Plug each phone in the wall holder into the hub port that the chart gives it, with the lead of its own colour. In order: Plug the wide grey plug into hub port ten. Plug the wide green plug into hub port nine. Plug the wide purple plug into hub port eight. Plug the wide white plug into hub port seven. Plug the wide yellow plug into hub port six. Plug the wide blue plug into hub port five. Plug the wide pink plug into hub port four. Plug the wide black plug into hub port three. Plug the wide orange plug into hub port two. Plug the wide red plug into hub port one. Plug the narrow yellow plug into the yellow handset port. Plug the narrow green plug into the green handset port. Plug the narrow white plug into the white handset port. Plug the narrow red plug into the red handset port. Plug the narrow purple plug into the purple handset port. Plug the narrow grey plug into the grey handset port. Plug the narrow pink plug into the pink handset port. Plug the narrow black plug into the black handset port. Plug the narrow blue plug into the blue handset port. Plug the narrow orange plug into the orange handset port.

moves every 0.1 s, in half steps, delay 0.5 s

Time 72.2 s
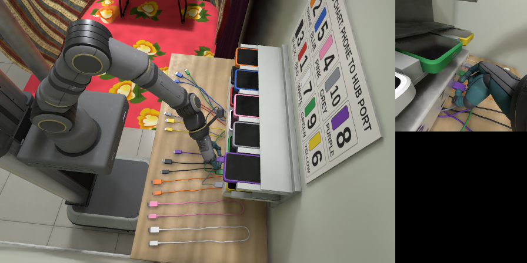C563 R525690319559581495492500400011t512522590i515554593m505537553e447595342

R419490415478512558500
R422496401480514569500m500500501
R425498394487514574500
R424500389494514574500
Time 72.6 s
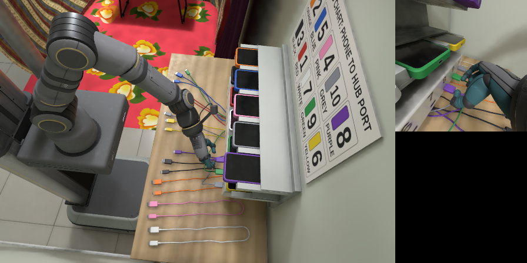C563 R518685319558581494491499400015t514520590i514559591m505537559e441591341

R423502385502514573500
R422506382511514573500
R420516382520514572500
R423532385524512565500
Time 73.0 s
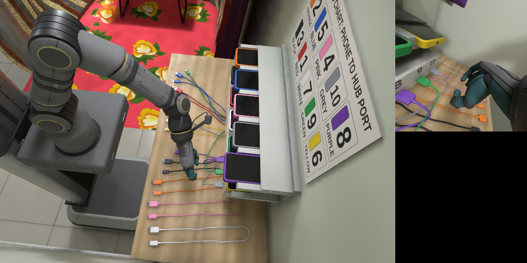C563 R503683305529594481488484402014t514521590i514558592m505537562e436588338

R435556401523510550500
R449576421517506536500
R466580450512504521500
R480570472
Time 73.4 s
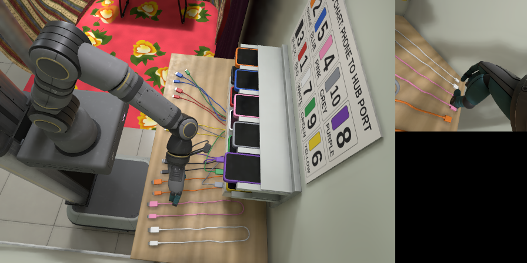C563 R488684287486598483487481403014t514521590i514558592m505537562e438589333

R491544489
R498522495
hold
hold
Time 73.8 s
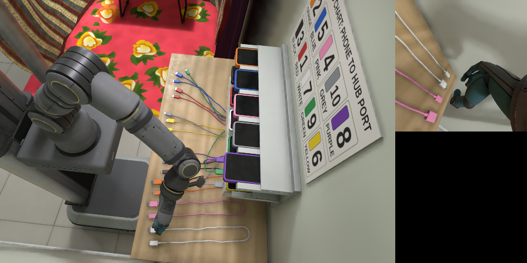C563 R476693272459591497486490402014t514521590i514558592m505537562e445595324

R500500500
hold
hold
R497512490500496500500
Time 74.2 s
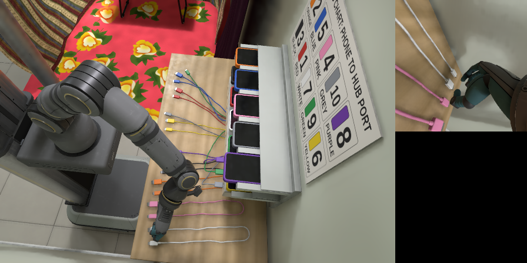C563 R474700270456590499485492401014t514521590i514558592m505537562e450600321

R496526482
R494540481500494500500
R496544486
R500538494
R501530498
hold
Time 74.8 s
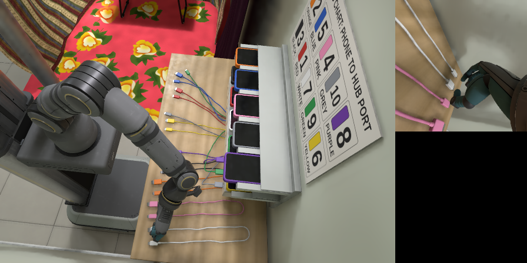C563 R474701269457590498486492401014t514521590i514558592m505537562e450600321

R500508500
hold
hold
Rt501499501
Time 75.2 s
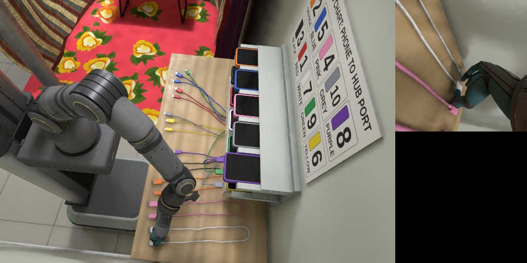C563 R474708267457590498488492401014t514521590i514558592m505537562e453604319

hold
Rt502499502
hold
R498506499500500500500i500501500
hold
hold
Rt503499502
Rt502504501i501495500
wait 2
Rt501503500i500495500
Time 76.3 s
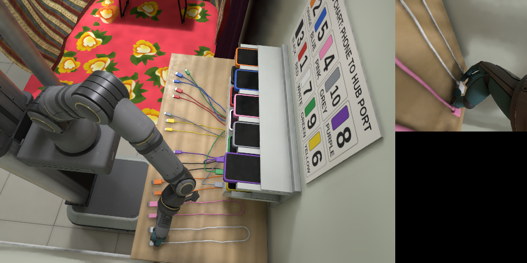C563 R474709267457590497488492401014t513521590i514558591m505537562e454605318

Ri500495500
Rt501502500
Rt501500500i500499499
Rt502504498i501496497m500500498
Rt502509497i502492495m500500497
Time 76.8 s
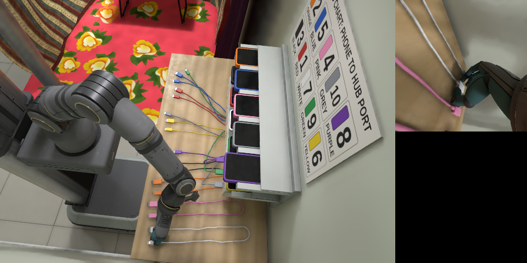C563 R474709267457590497488492401010t513523590i515554591m505537562e454605318

Rt502510496i502491495
R501502498t502510496i502489495m500500497
R501500498m500500497
R501496498
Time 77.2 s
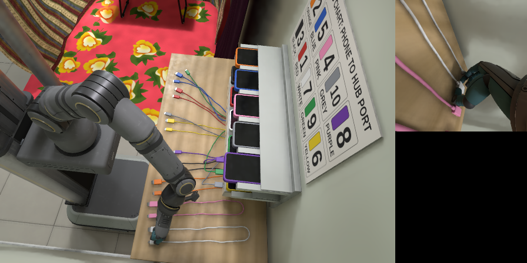C563 R474709267457590497488491401007t513524590i515551592m505537562e454605319

R500492500
R500486500t501510496m500500497
R500478500t500507497i501492496
R500474500t500504499i501495498
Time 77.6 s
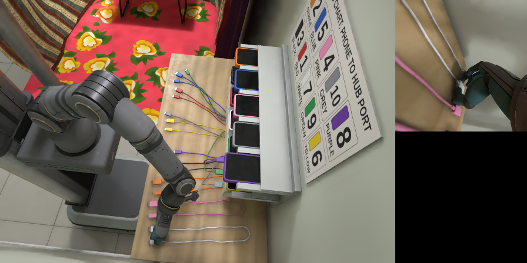C563 R474709267457590497488491401006t514525589i515551591m505537559e454605319

R500472500m500500498
R500478500i501495497m500501498
hold
hold
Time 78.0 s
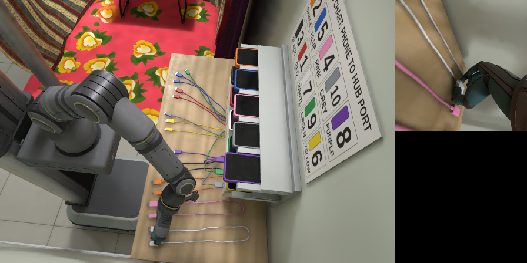C563 R474708267457590497488491401006t515525590i515551592m505537556e454604319

hold
R500498500
hold
hold
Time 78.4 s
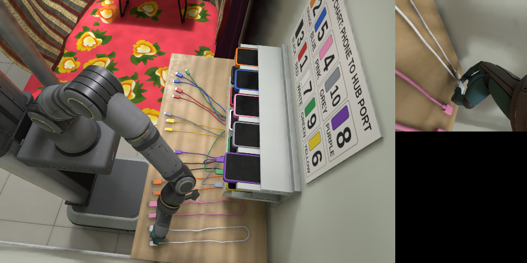C563 R474704267457590497488491401006t514525590i515551592m506537553e451602319

hold
R502482505
R504462512
R511442529
R518432546
R525438568
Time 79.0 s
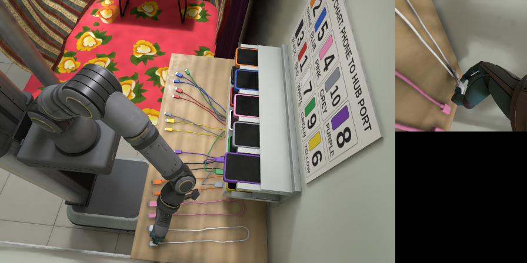C563 R474703267457590497488491401007t514525590i515551592m505538553e451601319

R532450585t500505498i501494497
R534468598t500506497i502493496
R536480605t500508497i502492496
R535490607t500509496i502491495
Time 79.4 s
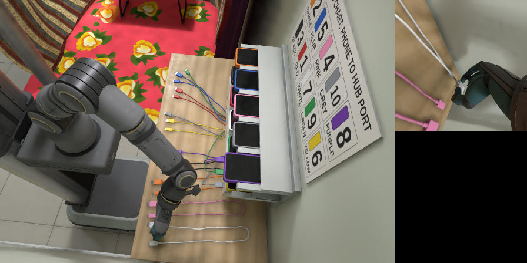C563 R475697270457590497488491401007t514525590i515551592m505538553e449599321

R535498607t500507497i501492496
R535510607t500506497i500493496
R535524601t500504499i500495498
R533550583
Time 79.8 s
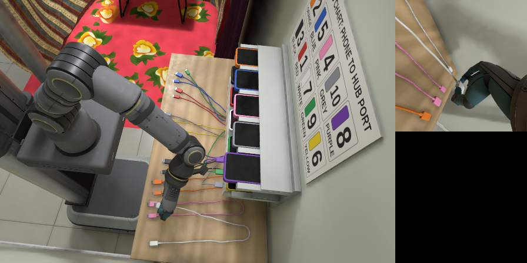C563 R480689283457590497488491401006t514525590i516551591m505538553e445594326

R527572562e550548526
R519586536t500504498i501494497
R511584517t500506497i501493496
R505570504t500507497i501492496
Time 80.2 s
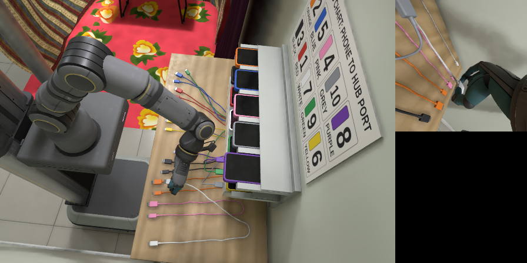C563 R486689301457590497488491401006t514525590i515551591m505538553e447595331

R502550501t500508497i502491495
R502530501t500509496i502490494
Rt500505497i501493496
R501504498t502505498i501494497
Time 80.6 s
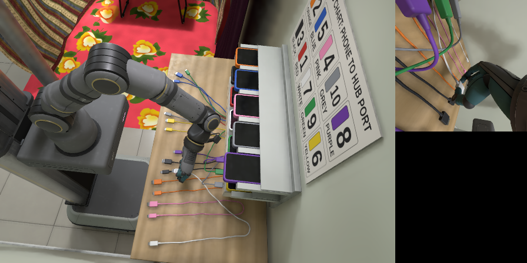C563 R491700311457590497488491401006t514525590i515551592m505538553e455603335

Rt502506498i501492496
Rt503507498i502491496
Rt502508497i502490495
Rt502509497i502489495
